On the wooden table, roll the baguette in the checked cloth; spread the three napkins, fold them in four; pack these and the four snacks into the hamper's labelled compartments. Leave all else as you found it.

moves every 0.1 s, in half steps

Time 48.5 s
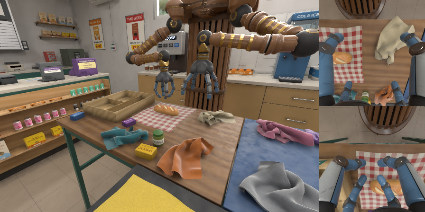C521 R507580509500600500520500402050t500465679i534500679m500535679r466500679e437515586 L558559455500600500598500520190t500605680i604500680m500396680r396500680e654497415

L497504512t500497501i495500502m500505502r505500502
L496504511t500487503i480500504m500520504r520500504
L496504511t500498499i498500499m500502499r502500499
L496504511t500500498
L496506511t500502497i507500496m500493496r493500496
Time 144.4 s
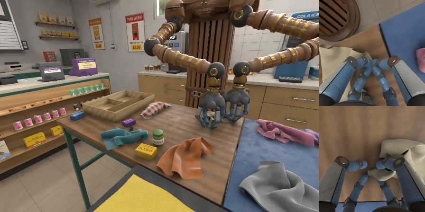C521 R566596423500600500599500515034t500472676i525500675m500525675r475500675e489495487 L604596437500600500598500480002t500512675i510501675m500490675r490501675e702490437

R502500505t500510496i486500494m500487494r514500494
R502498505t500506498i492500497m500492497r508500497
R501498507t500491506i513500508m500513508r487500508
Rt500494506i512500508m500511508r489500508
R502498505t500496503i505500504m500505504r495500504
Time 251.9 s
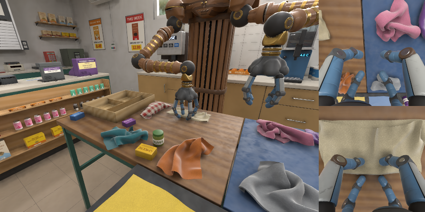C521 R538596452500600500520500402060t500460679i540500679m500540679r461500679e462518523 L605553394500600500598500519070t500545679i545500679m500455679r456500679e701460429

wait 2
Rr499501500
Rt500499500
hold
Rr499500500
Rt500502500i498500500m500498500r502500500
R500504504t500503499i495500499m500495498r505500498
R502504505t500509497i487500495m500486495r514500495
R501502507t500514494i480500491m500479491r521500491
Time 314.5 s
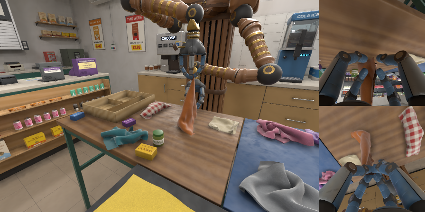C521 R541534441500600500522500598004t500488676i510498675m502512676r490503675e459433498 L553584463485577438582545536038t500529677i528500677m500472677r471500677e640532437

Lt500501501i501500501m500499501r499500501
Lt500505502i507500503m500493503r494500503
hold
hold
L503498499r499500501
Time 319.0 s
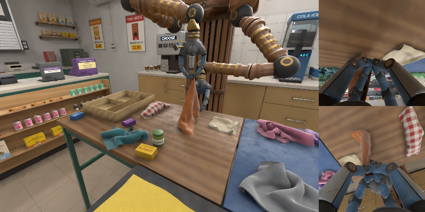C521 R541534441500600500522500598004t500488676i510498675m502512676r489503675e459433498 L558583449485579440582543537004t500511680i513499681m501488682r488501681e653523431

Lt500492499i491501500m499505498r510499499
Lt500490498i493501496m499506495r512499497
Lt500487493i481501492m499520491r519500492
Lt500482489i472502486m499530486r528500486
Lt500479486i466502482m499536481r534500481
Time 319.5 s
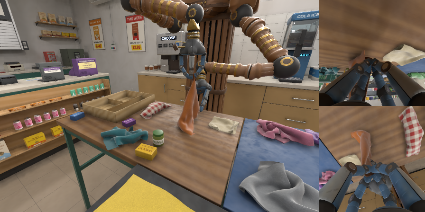C521 R541534441500600500522500598004t500488676i510498675m502512676r489503675e459433498 L558583449485579440582543537002t500510682i510499684m501489684r490501684e653523431

Li467501481m499535480
hold
hold
hold
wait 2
R497498503 L500498500500502500500
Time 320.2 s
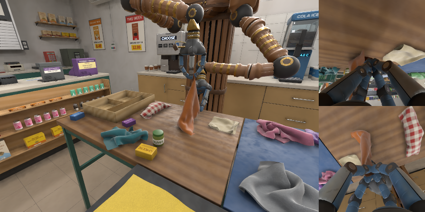C521 R541534441500600500522500598004t500488676i510498675m501512676r490503675e459433498 L558583449485579440582543537001t500510682i509499683m501490684r490501684e652523431

R494500504500498500500 L501496498502506501500
R491502507500496500500 L503494497504514500500e515466480
R487502510498496499500 L502490494505520498500
R483502510498496499500 L500488494506524496500
R478502511500494500500 L500486494506526496500
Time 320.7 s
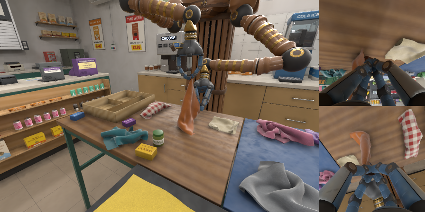C521 R538535443500600500519500598004t500488676i510498675m501512676r490503675e456434500 L558581447478582447588540525001t500510682i509500683m501490684r490501684e657514425

R477500510500494500500 L500486494506528496500
R477498510500494500500 L500486494507528494500
R477498510500494500500e486496514 L499484493507528492500
R476498512499494502500 L497484492507528494500
R477498510499494502500 L497484492507528494500
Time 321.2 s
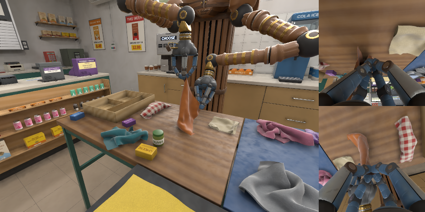C521 R531535445500600500513500599004t500488676i510498675m502512676r490503675e452433504 L558577445470586458594534502001t500510682i509500683m501489684r490501684e662498418

R477498510500496500500 L499484493505528493500
R477498508500496500500 L497482490505528493500
R477500508500494500500 L497482490505528493500e502420473
R480498507500494500500 L498482488505530493500e499416476
R482498508500494500500 L499480487506530491500e501420481
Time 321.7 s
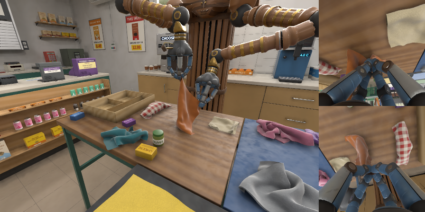C521 R525535446500600500508500600004t500488676i510498675m502512676r490503675e448433508 L557573442466590471593528478001t500510682i509499683m500489684r490501684e664478411

R484496507500494500500 L500480485506528491500e498420484
R484496507500494500500 L500480485505528493500e493416486
R483496506500494500500 L500480485505528493500
R483498506500494500500 L498480484505528493500
R483498506500496500500 L496478483505528493500
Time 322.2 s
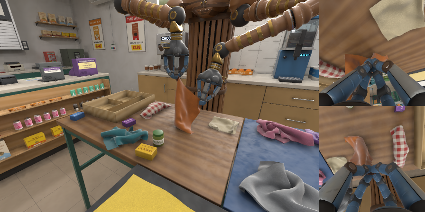C521 R521534447500600500502500600004t500488676i510498675m502512676r490503675e445433511 L557568438467593483586523454001t500510682i509499683m500489684r490501684e662456408

R483496506500496500500 L495476485505528493500
R483496506500494500500 L493476484505528493500
R483496506500494500500e494496509 L493476484504528491500
R483496506498494499500 L491474486504528491500
R483496506498492499500 L490472487504528491500e453428505
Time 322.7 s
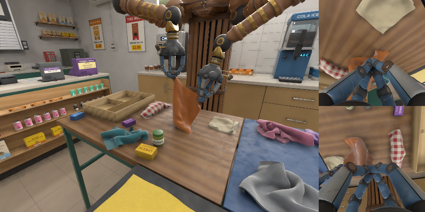C521 R516534448500600500496500600004t500488676i510498675m502512676r490503675e443432515 L555561433471596495572518434001t500510682i509499683m500489684r490501684e653432407

R481498505500494500500 L488470487502528490500e468450504
R481498505499494502500 L488470487500528489500e475468503
R483496506499492502500 L489470485500526489500e482480501
R483496506500492500500 L487468484502526490500e489492500
R481496505500494500500 L487466484502528490500e492500499
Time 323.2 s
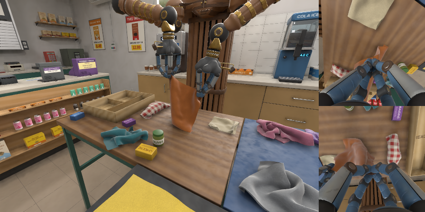C521 R511533449500600500489500599004t500488676i510498675m502512676r490503675e440431518 L552553428480598502554513417001t500510682i509499683m500489684r490501684e648423408

R481498505500494500500 L489464485500528489500e487496499
R483498506500494500500 L486462486498528488500e484500498
R485496505500494500500 L484460485498526488500e487510495
R486496503500494500500 L486456486496526488500e477498497
R486496503500494500500 L486450486493524486500e465480501
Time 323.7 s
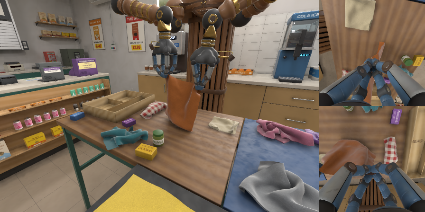C521 R506533449500600500484500599004t500488676i510498675m502512676r490503675e438431521 L549542424492600504532506406001t500510682i509499683m500489684r490501684e645421408

R488496504500494500500 L485450490493522486500e470492499
R490496503500496500500 L488456493494520489500e483508495
R495496502 L491470494497514492500e484508496
R497496503500498500500 L495482496498508495500e484500498
L498492499
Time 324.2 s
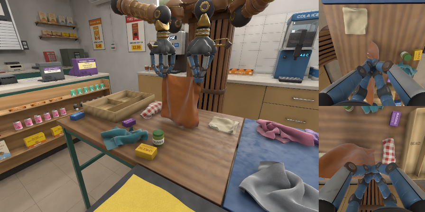C521 R504532449500600500481500598004t500488676i510498675m502512676r490503675e437431523 L546533421500600501520501402001t500510682i509499683m500489684r490501684e641419408

hold
R501500503 L501498503
hold
hold
hold
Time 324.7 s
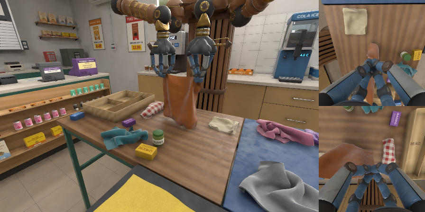C521 R504532449500600500481500598004t500488676i510498675m502512676r490503675e437431523 L546533421500600500520500402001t500510682i509499683m500489684r490501684e640419408

hold
hold
hold
hold
hold
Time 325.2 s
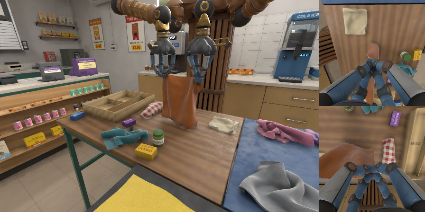C521 R504532449500600500481500598004t500488676i510498675m502512676r490503675e437431523 L546533421500600500520500402001t500510682i509499683m500489684r490501684e640419408

hold
hold
hold
hold
R499494497 L499494497
R497488490 L497488490
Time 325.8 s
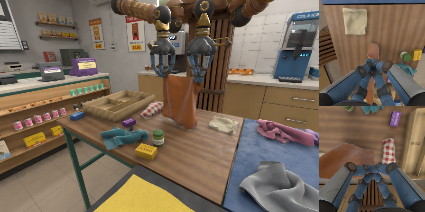C521 R504532449500600500481500598004t500488676i510498675m502512676r490503675e437431523 L546533421500600500520500402001t500510682i509499683m500489684r490501684e640419408

R495482481 L497482480
R492482471 L495482470
R484488459497500501500e511502483 L487488456497500501500
R479498451495500502500e512506481 L482498449495500502500
R481508460494500504500e509510484 L484508459494500504500
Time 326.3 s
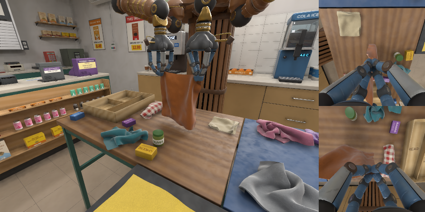C521 R500529439499600499480501598004t500488676i510498675m502512676r490503675e439431520 L543530410499600499520499402001t500510682i509499683m500489684r490501684e640419408

R491520479494500504500e504514489 L492518477494500504500
R504534501491500505500e500516494 L506534502491500505500
R513546520489500506500e500518496 L515548521491500505500
R520548532491498505500e496520500 L520548530491500505500
R521544534492498503500e499520497 L520544532491500505500
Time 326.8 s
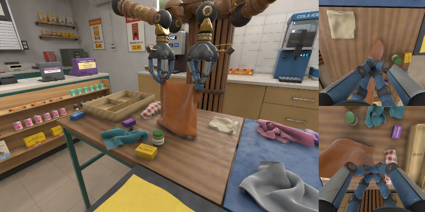C521 R502539439495600492480506598004t500488676i510498675m502512676r490503675e440434518 L545540410495600492520494402001t500510681i509499683m500489684r490501684e642423407

R520540536492500503500 L521540534491500505500
R522538537492500503500 L522536537494500504500
R523536539494500504500 L525536540494500504500e503518497
R525536540494500504500 L524534542494500504500
R525536540494500504500 L524534542494500504500
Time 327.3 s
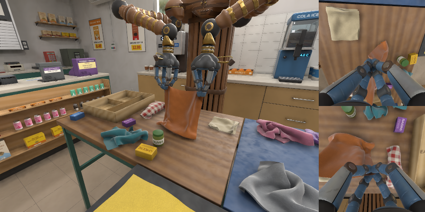C521 R508550448491599486480512597004t500488676i510498675m502512676r490503675e439439518 L551551419491599486520488403001t500510681i509499683m500489684r490501684e644428406

R523536539494500504500 L523536539494500504500
R523536539494500504500 L524538538492500503500
R524538538494500504500 L524538538492500503500
R524538538494500504500 L521536539494500504500
R523536539494500504500e510526485 L524536538494500504500
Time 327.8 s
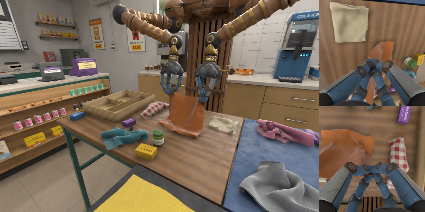C521 R514561458487597480479517596004t500488676i510499675m502512676r490503675e440447515 L557562429487597480521483404001t500509681i509499683m500489684r490501684e646439405

R523536539494500504500e510530485 L524536538494500504500
R524536538494500504500 L523536539494500504500
R524538538495500502500 L523538539495500502500
R521536539495500502500 L524536538495500502500
R520532536494500504500 L521532534494500504500
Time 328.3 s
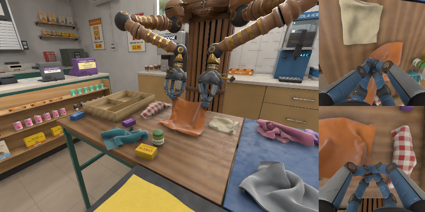C521 R521571467484596475479521595004t500488676i510499675m502512676r490503675e443457511 L564572439484596476522479405001t500509681i509499683m500489684r490501684e649453404

R518528531 L516526530494500504500
R513520520497500501500 L513518522
R506510513 L507512514
R503504508499500502500 L503504508498500499500
hold
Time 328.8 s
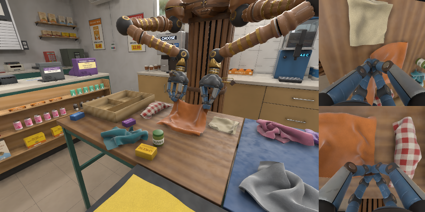C521 R524576472482595473478523595004t500488676i510499675m502512676r490503675e446463509 L567577443482595473522477405001t500509681i509499683m500489684r490500684e650461405

hold
hold
L499500502
R497498501 L498500499 B499500500
R495498496 L495498496 B497500500
R494498493 L494498493 B494500500
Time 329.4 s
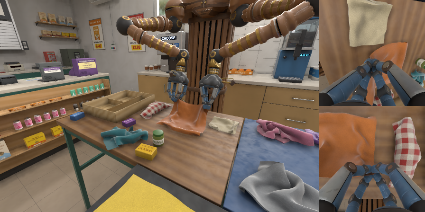C521 R523576472482595473478523595004t500488676i510499675m502512676r490503675e446463510 L567577443482595473522477405001t500509681i509499683m500489684r490500684e650460405

R492498493 L492498493 B492500500
R490498487 L489498489 B490500500
R487498484 L487498484 B489500500
R486500481 L486498481 B488500500
R485500479 L485498479e486482497 B486500500
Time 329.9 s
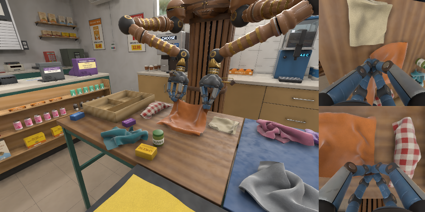C521 R524576472482595473478523595004t500488676i510499675m502512676r490503675e448461515 L567577443482595473522477405001t500509681i509499683m500489684r490500684e652459410

R483498478 L485498479e491484496 B485500500
R482498480 L485498479e492492499 B485500500
R485498479498500499500 L484498476e493488497 B485500500
R484498476 L483498478 B485500500
R483498478 L483498478 B485500500
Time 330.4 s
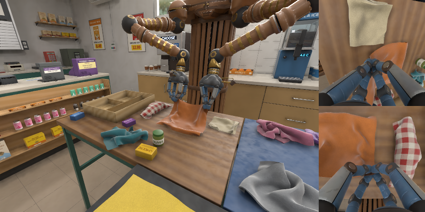C521 R524576472482595473478523595004t500488676i510499675m502512676r490503675e452459523 L567577443482595473522477405001t500509681i509499683m500489684r490500684e654455416

R484500481 L484498481 B486500500
R488500482 L488498482 B488500500
R489498485 L489498485 B489500500
R490498487 L490498487 B490500500
R491498490 L491498490 B492500500
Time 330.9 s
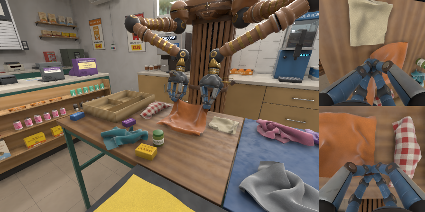C521 R524576472482595473478523595004t500488676i510499675m502512676r490503675e455457529 L567577444482595473522477405001t500509681i509499683m500489684r490500684e656453422

R494498493 L494498493 B495500500
L497498497 B497500500
R498500499
hold
hold
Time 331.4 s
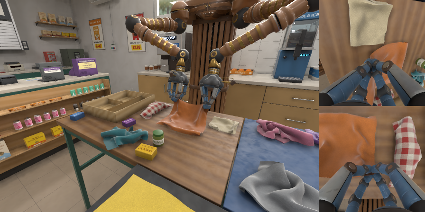C521 R524576472482595473478523595004t500488676i510499675m502512676r490503675e456457531 L567577443482595473522477405001t500509681i509499683m500489684r490500684e657453423

hold
hold
R501502507 L501502507
R504506510497500501500 L502506512497500501500
R506514517 L506512517
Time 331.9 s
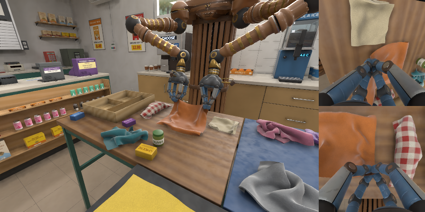C521 R524577473482594472478524595004t500488676i510499675m502512676r490503675e456458531 L568578445482594472522476405001t500509681i509499683m500489684r490500684e657454423

R509520525497500503500 L511518526497500503500
R514526534494500504500 L513522533494500504500
R517526537494500504500 L514524536492500503500
R517526539494500504500 L517524539494500504500
R515526538494500504500 L517524539494500504500
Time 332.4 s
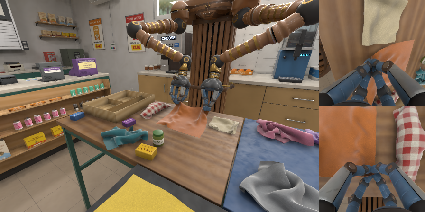C521 R528584481479592468477527594004t500488676i510499675m501512676r490503675e457466530 L571584452479592468523473406001t500509681i509499683m500489684r490500684e659465424

R517526539494500504500 L517522537494500504500
R519522540 L519520540495500502500
R520520541497500503500 L520518541496500500500
R519520540 L520516541497500501500
R519518538497500501500 L519514538497500501500
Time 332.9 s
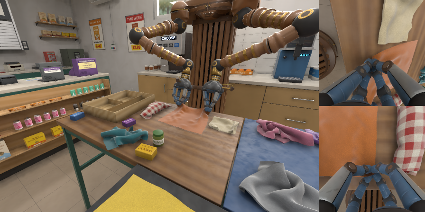C521 R533591492476590464477530592004t500488676i510499675m501512676r490503675e460476529 L577590464476591465523470408001t500509681i509499683m500489684r490500684e660477426

R515514532 L517512533497500501500
R510510523499500502500 L511508522
R507504516 L507504514
L503502508
hold
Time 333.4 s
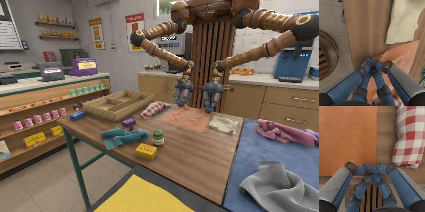C521 R536593496476590464476531592004t500488676i510499675m501512676r490503675e462481529 L579592467476590464524469408001t500509681i509499683m500489684r490500684e661481427

hold
hold
R501500503 L501498503
R500500504 L506498502
R501500507 L510500502
R503500510 L512500503
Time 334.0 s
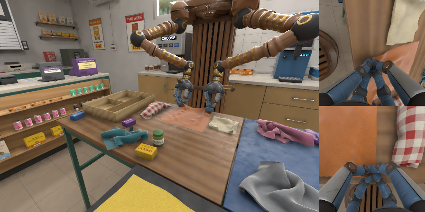C521 R536593497476590464476531592004t500488676i510499675m501512676r490503675e462481529 L581592467476590464524469408001t500509681i509499683m500489684r490500684e662481427

R503500510 L514500503
R503502510 L514500502
R503502508 L513502501
R503500508 L513500501
R501500507 L510500502
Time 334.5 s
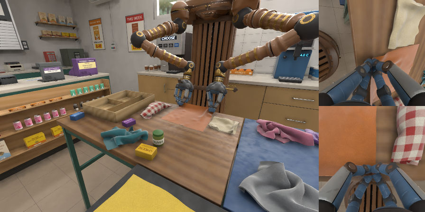C521 R537594499476590464476531592004t500488676i510499675m501512676r490503675e463482529 L585592467476590464524469408001t500509681i509499683m500489684r490500684e665480428

L506500502
L503500503
hold
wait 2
R500498504
Ri487501492r513497492 Lt500480488i469501482m500534481
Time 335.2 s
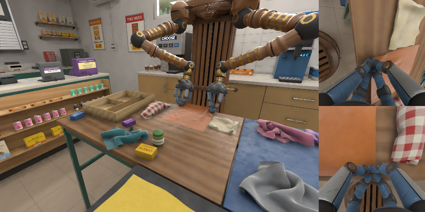C521 R537594499476590464476531592004t500488676i510499675m501512676r490503675e463482529 L585593467476590464524469408001t500509681i509499683m500489684r490500684e666480428

Rt500505497i493501496m499491495r508497496 Lt500487491i479501488m500523487r522500487
Rt500498501i502501501m499500500r498497501 Lt500501497i496501494m500503496r504500495
Rt500495503i507501504m499505503r494497504 Lt500508500i507501497m500496495r492499498
Rt500495502i507502504m498505502r493497503 Lt500505498i511500497m500493494r490498498
Ri506502503m499504502 Lt500504498i508500494m500493493r495498494
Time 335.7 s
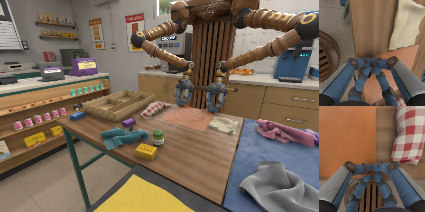C521 R537594499476590464476531592014t500483679i516500679m500517679r484500679e463482529 L585593467476590464524469408010t500516680i516500680m500486678r483500681e666480428

Rt500499500i502501501 Li504500497m500495498r498499496
Rm500500501r499500500 Lt500499500i499500499m500499501r501500498
Rm500499500 Lr501500501
Rm500499500r501500500 Li498500501m500502501
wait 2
Rt500499500i501500500m500502500r499500500 Lt500502500i501500500m500499500r499500500
R499498502
